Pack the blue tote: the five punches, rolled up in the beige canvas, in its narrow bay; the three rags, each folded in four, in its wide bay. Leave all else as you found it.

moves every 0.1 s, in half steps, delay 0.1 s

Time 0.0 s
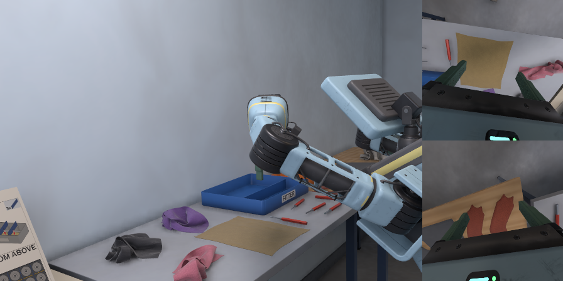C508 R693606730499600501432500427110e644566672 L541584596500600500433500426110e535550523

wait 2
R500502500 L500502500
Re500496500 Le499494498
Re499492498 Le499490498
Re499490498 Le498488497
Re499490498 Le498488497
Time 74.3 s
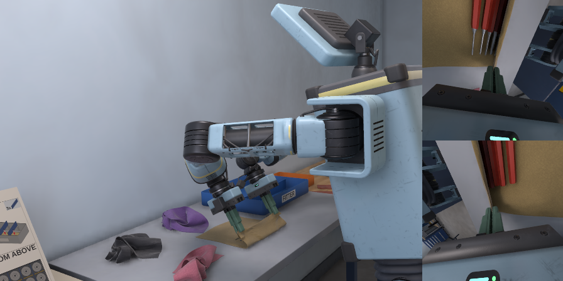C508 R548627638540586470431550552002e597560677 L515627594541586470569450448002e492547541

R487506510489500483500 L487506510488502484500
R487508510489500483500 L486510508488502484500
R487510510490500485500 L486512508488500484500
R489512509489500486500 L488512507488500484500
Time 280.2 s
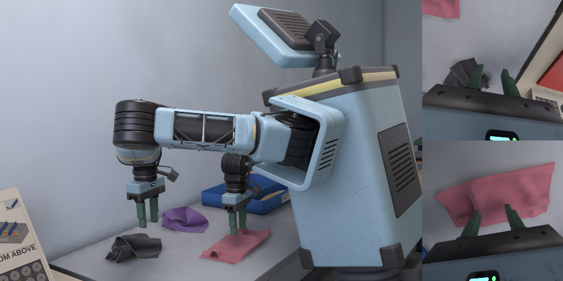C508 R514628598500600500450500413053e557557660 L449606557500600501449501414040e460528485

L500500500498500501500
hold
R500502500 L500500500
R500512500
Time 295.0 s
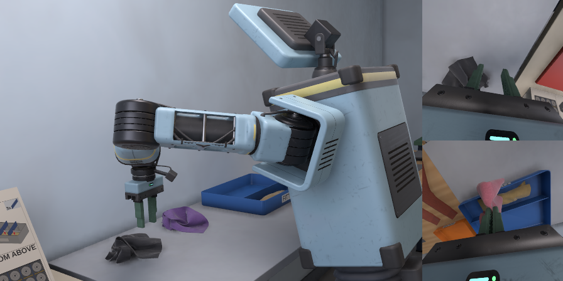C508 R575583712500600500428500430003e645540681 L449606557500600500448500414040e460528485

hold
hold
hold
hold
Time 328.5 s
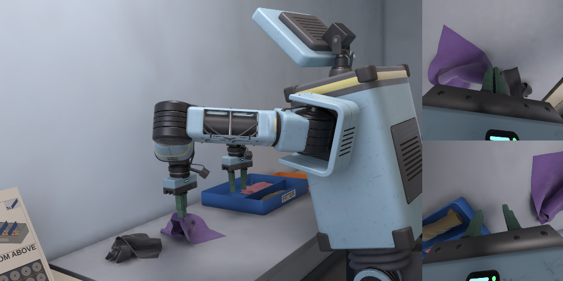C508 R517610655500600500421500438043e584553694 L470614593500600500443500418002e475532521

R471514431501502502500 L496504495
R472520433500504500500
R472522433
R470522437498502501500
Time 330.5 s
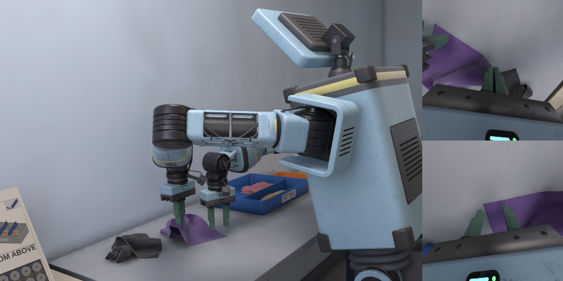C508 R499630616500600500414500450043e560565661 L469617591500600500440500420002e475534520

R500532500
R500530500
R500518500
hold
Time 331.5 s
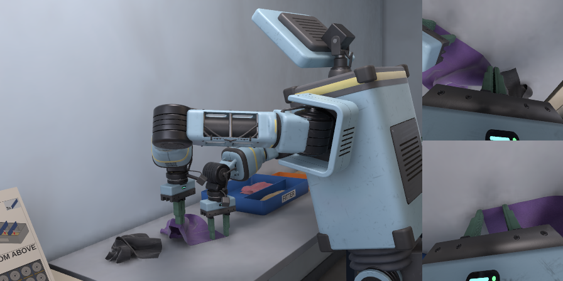C508 R499638616500600500413500450043e561568659 L469617591500600500440500420002e475534520

R500506500
hold
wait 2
R499506498500500500490
R495506497
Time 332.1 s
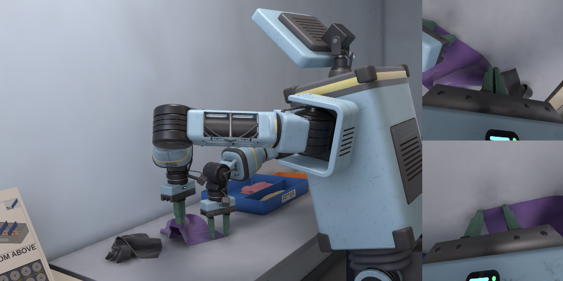C508 R499638616500600500413500450042e561568659 L469617591500600500440500420002e475534520

R492504496500500500490
R491504495500500500490
R492506496500500500490
R495506497500500500490
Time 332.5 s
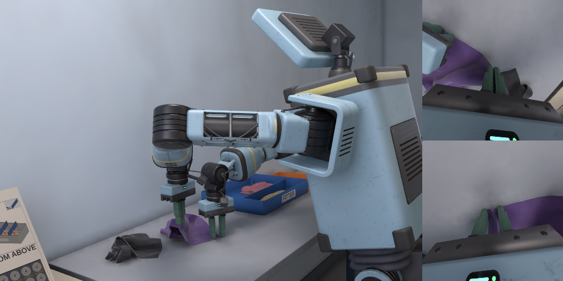C508 R497638615500600500413500450016e560568657 L469617591500600500440500420002e475534520

R496504498500500500492
R496506498500500500493
hold
R500506500500500500495
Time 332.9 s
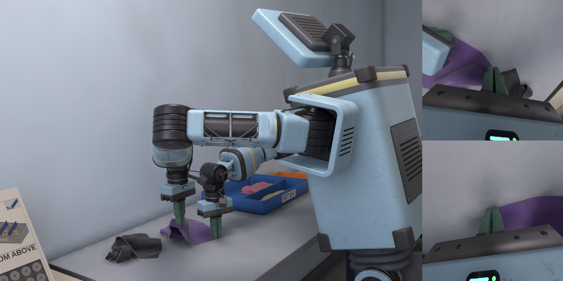C508 R496638614499600501413500450003e559568655 L469617591500600500440500420002e475534520

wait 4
R500504500
hold
hold
hold
R504486505499494498500 L500492497
R506466508499488498500 L501482494500502500500
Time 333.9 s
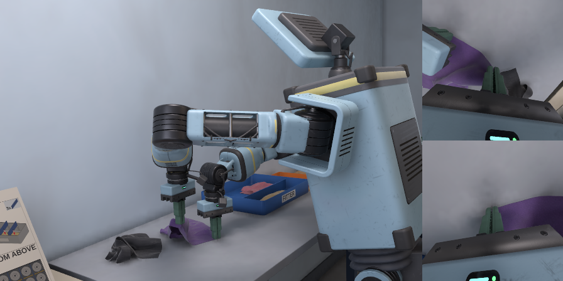C508 R496638614499600501413500450002e559568655 L469617591500600500440500420002e475534520

R509452511500486500500 L502474493
R511448511499486498500 L505474491
R513446513499486498500 L508472491
R512442516500486500500 L511466491
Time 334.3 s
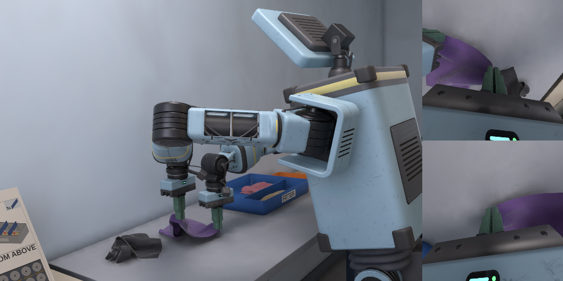C508 R498629616500600500419500442002e560563661 L469612589500600500440500420002e475532517

R517438515500488500500 L515462493
R521432517499488498500 L520458497
R528426516499488498500 L527450502
R531422516500490500500 L535446506e507466502
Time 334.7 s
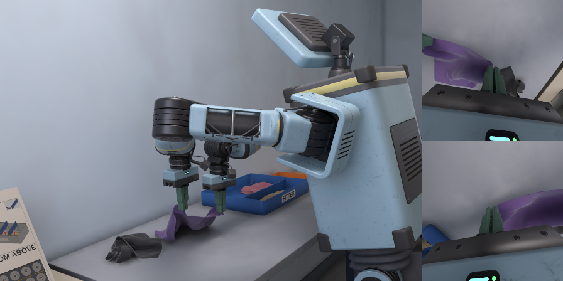C508 R502615620500600499425500434002e562556668 L472604588500600500440500420002e476529514

R535420516502490499500 L542442508e507466505
R540420515500490497500 L546440510e506470508
R541426513499490498500 L547444508e506472508
R541426513500490500500 L547440508
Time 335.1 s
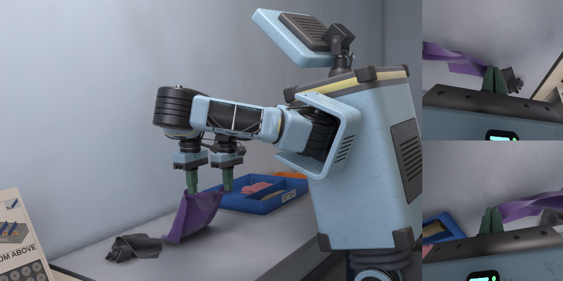C508 R509598623500600500430500429002e565547675 L481592589500600500440500420002e477522514

R544430514502492499500 L551444506499500498500
R547430511500494500500 L552444505
R552430508499494498500e527444527 L555442502
R555434505500494497500e527440525 L558442503
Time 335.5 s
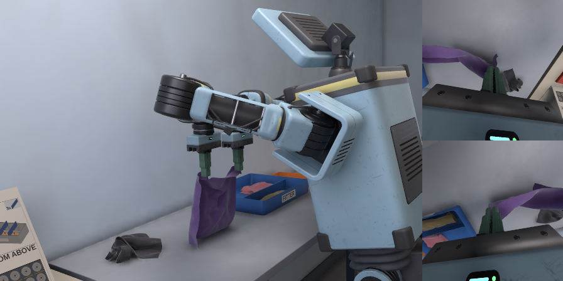C508 R519581625500600500434499425002e570539682 L492579591500600500440500420002e479515516

R557436504502494499500e527454522 L560444501
R557446501500494500500e529456521 L561452500
R554458498500494500500e532448518 L557462498
R552472498e527464515 L552476495
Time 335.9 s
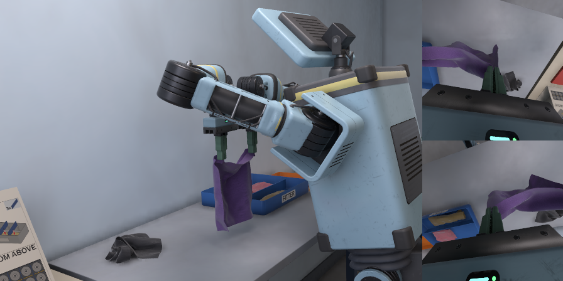C508 R531568626500600500438500422002e576527687 L505566591500600500440500420002e482508518

R548482496499498498500e520482512 L546484494
R543492494499498498500 L543492494
R539496492 L542496492
R538496490 L541496491e508482507
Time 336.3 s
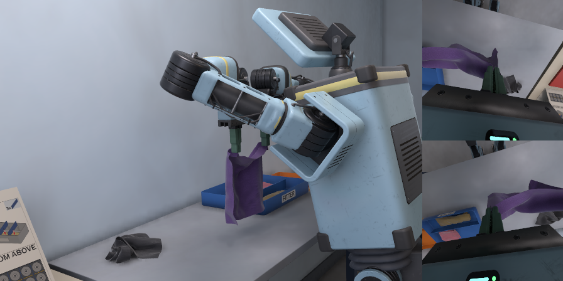C508 R542564625500600500440500420002e581522690 L516563590500600500440500420002e484503521

R538498490 L539498487e508484507
R539498487 L536498487e507486505
R536498487e502496503 L534500488e507488505
R530498486e500494500 L531498488e507488502
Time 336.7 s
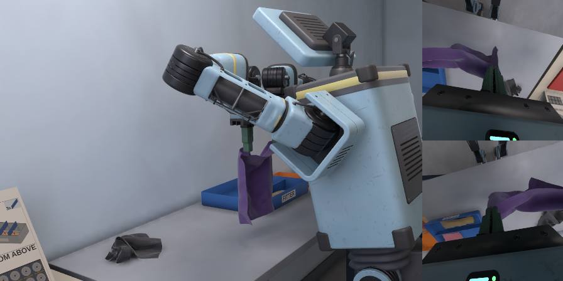C508 R551563623500600500440500420002e584521691 L524562588500600500440500420002e485500522

R519500492 L518500491
hold
R500502500
hold
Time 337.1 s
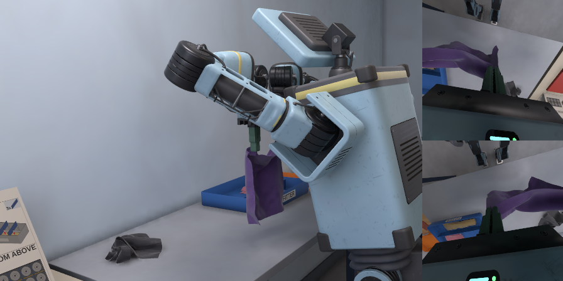C508 R555562621500600500440500420002e584520691 L528562586500600500440500420002e486498522

hold
hold
hold
hold
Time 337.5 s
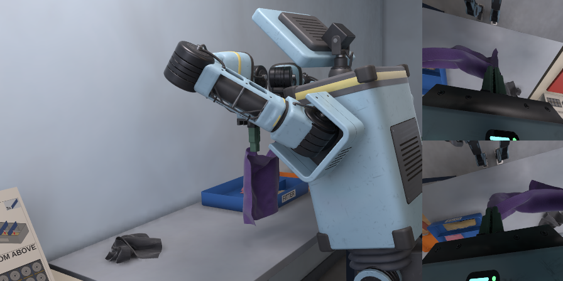C508 R555563621500600499440500420002e584520691 L528562586500600500440500420002e486499522

hold
hold
hold
hold
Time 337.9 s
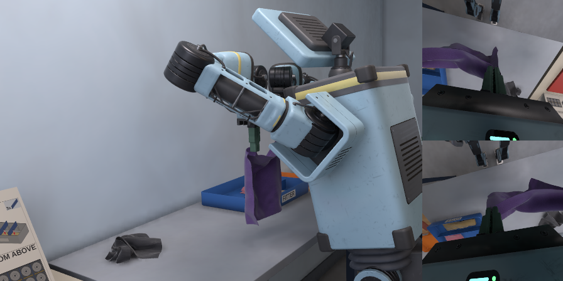C508 R555563621500600499440500420002e584520691 L528562586500600500440500420002e486499522

hold
hold
hold
hold
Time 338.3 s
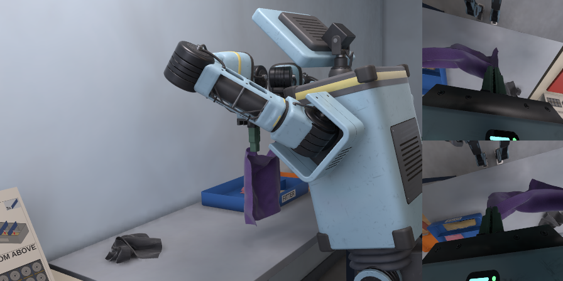C508 R555563621500600499440500420002e584520691 L528562586500600500440500420002e486499522

hold
hold
hold
hold
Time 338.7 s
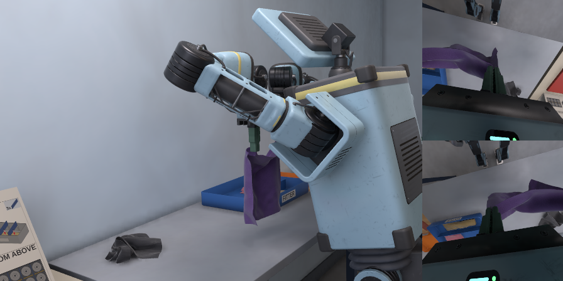C508 R555563621500600499440500420002e584520691 L528562586500600500440500420002e486499522

hold
hold
hold
hold
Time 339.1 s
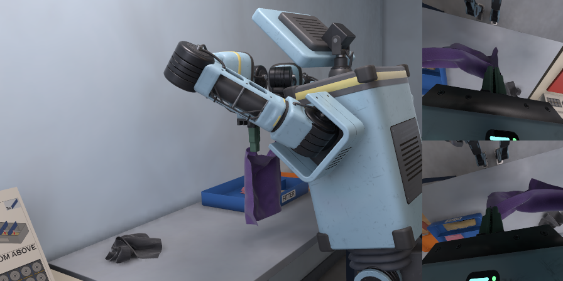C508 R555563621500600499440500420002e584520691 L528562586500600500440500420002e486499522

hold
hold
hold
hold
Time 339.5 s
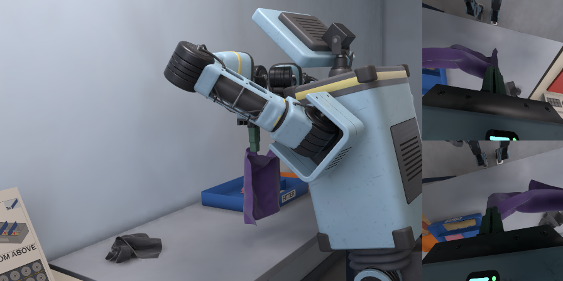C508 R555563621500600499440500420002e584520691 L528562586500600500440500420002e486499522

hold
hold
hold
hold
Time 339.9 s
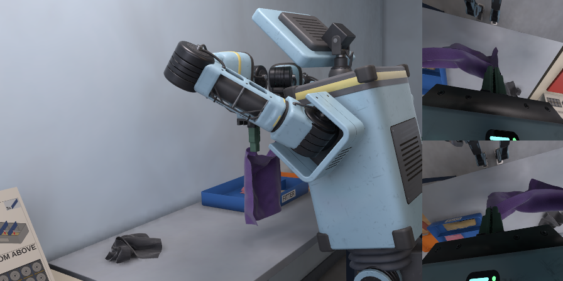C508 R555563621500600499440500420002e584520691 L528562586500600500440500420002e486499522

R498506501 L500508500
R500514503 L497516500
R498520504 L496522501
R495522507 L494524502
R493526508501500502500 L492528503
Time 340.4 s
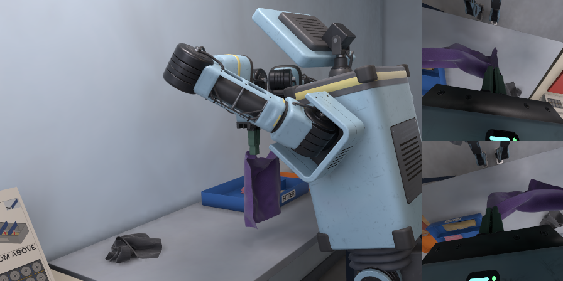C508 R555565621500600500440500420002e584522692 L528565586500600500440500420002e485500523

R492530509 L488532504
R484534512 L483536511e492516509
R478538517 L475540517e490518510
R470546524 L469544525e488524517
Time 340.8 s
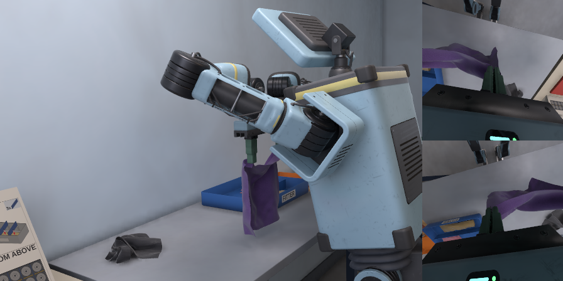C508 R552572623500600500440500420002e584526693 L525572587500600500440500420002e483504525

R463548527 L464546528e488528520
R458552531 L461552531e485528517
R456552532 L456552532
R455552533 L454552536
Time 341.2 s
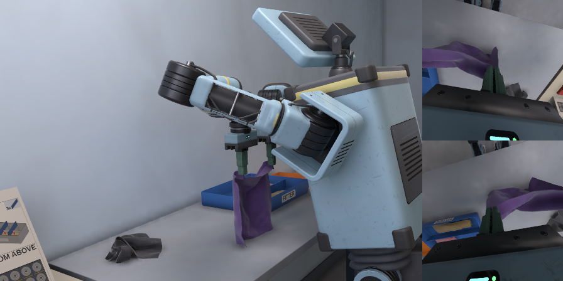C508 R545582629500600500440500420002e584533695 L518582593500600500440500420002e481509529

R453552534 L453552537
R453550534 L453550534
R455546533 L455548533
R455546533 L456546535e495524527
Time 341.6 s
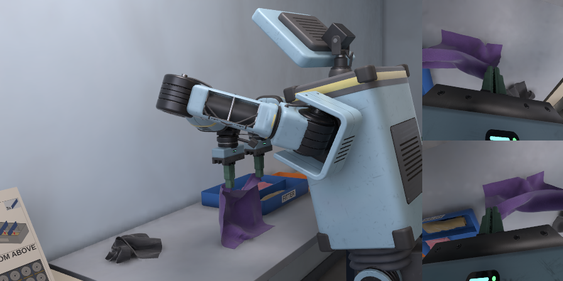C508 R535594637500600500439500420002e584540695 L507593601500600499440500420002e478517534

R455544533 L456544535e497522525
R454544536 L454542536e496526524
R452544536 L452544536e497530525
R453544534 L453544534e498530527
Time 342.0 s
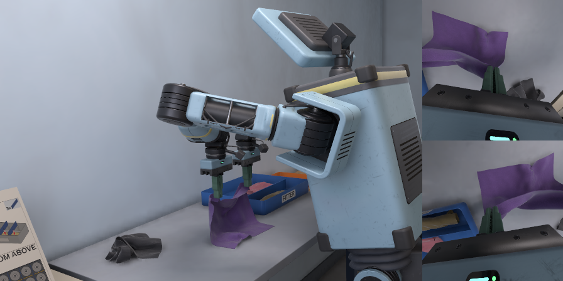C508 R525603644500600500439500420002e583545694 L497603608500600500440500420002e477523539

R455536530 L456536535e500524526
R464536528 L462534530
R469528525 L469528525
R475518517 L476520519
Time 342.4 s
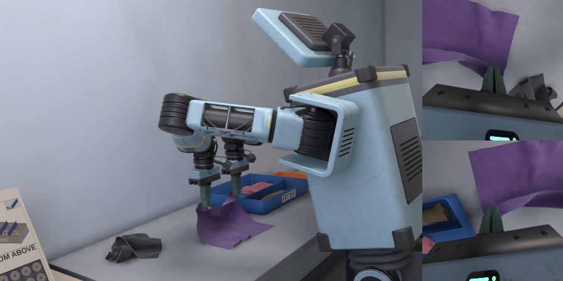C508 R515612652500600500439500420002e580550692 L488612615500600499440500420002e477529545

R485514510 L486514511
R500506500 L500504500
R511498491 L511498491
R523494484 L522494483
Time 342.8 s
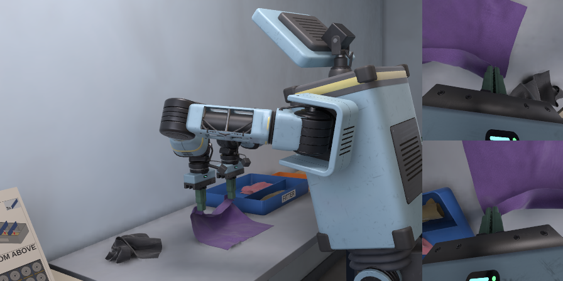C508 R512615654500600500440500420002e579552690 L485615618500600500440500420002e477532548

R531492478 L530494476
R534494476 L533494474
R533496474 L535496473
R533502474 L533502474
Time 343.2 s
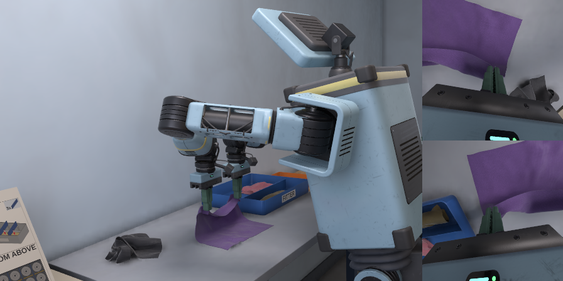C508 R518614650499600500440500420002e581551692 L490614613500600500440500420002e476530544

R533506477 L533508477e500494490
R533514477 L533514477e499496493
R531516478 L531514478e498500491
R519514485 L519512485500500497500e498504494
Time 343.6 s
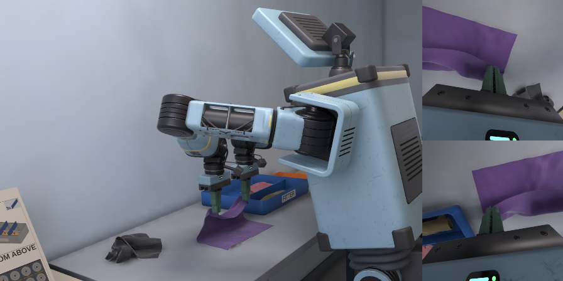C508 R525615644500600500439500420002e583552693 L498615608499600500440500420002e476529542

L505504496
hold
R500500500 L500500500
hold
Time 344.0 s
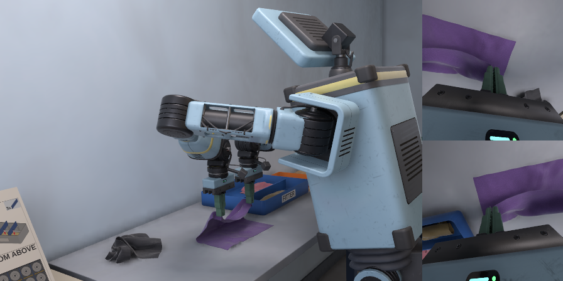C508 R527617642500600500439500420002e584553694 L500617606501600500440501420002e476529541

hold
hold
R516512488 L511512489500502500500
R531524478500502500500 L523524474498504501500
R536530474 L526530469
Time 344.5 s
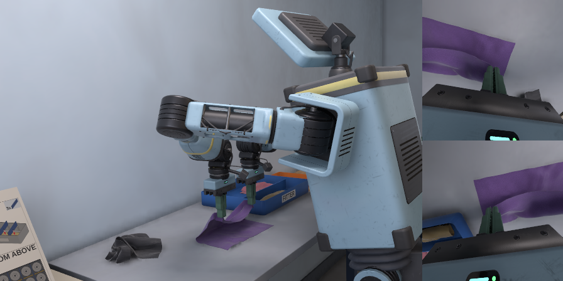C508 R530619641500600500439500421002e584554694 L502619604501600500439500421002e476530541

R530526476500502500500 L525528473501504502500
R525528480499502498500 L521530478
R520528484499502498500e499510498 L516528482500502500500
R516528488500502500500 L512526486
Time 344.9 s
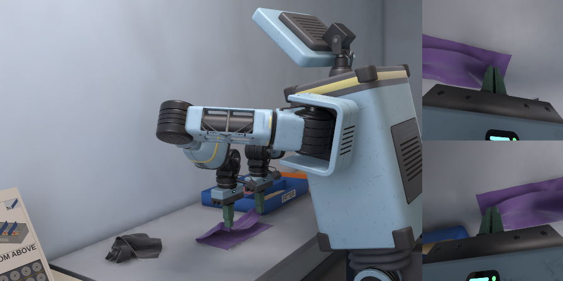C508 R536625636500600500438500422002e585558694 L507625599499600500437500422002e475533540

R513526490 L509526488
R511524491 L508524491
R509526493 L508526491
R508524494 L505526493
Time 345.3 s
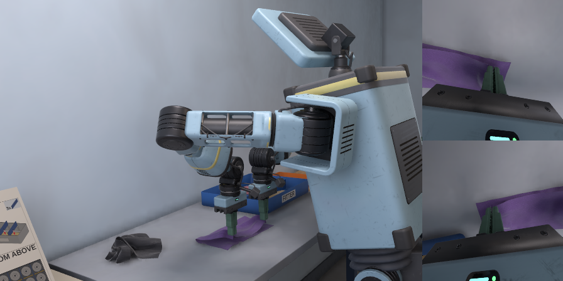C508 R539631634500600500437500422002e585560693 L509631597500600500437500422002e475537540

R506524495 L503524495500502500500
R505524496 L503524498e502510509
R503522498 L503522498
R502514499 L502514499
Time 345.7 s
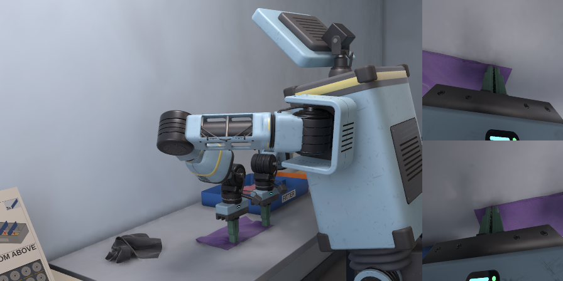C508 R540636633500600500437500422002e585563692 L509636596499600500437500423002e475540541

hold
hold
hold
R504500505500500500510 L496500495500500500510
R506500511500500500518 L493500491500500500518
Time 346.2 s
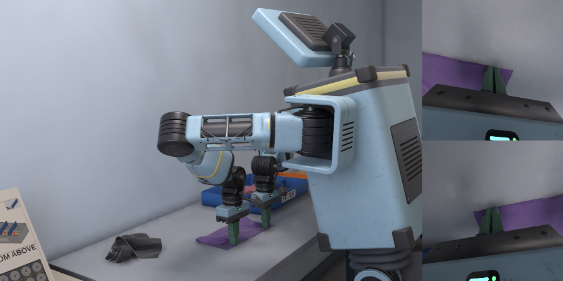C508 R540637633500600500437500422002e585564692 L510637595499600500437500423002e475541541

R507500512 L491500489
R507500509500500500510 L493500491500500500510
R507500509 L494502492
R506500508500500500510 L493502495500498500510e498510484
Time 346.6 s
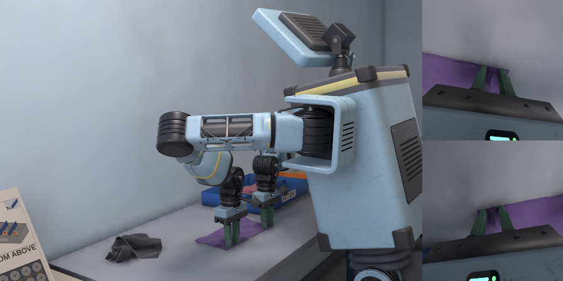C508 R541637635500600500437500422030e587564693 L508637593500600500437500423031e475541539

R505500506 L495500494
R504500505 L496500495
R502498503 L498496497
R501494502498502501504 L498494497499500498503
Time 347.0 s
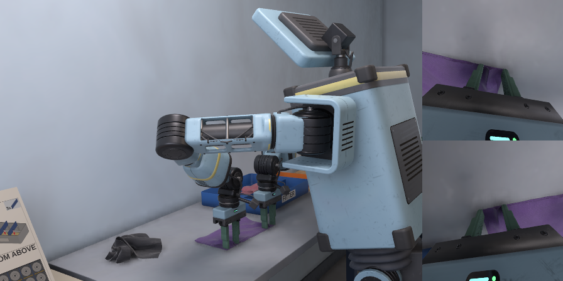C508 R542637636500600500437500422040e588564695 L507637592500600500437500422041e474542536

R501486502 L499488498
R501480502500500500500 L499482498500500500503
R500472500 L500472500
R500464500500500500504 L500464500
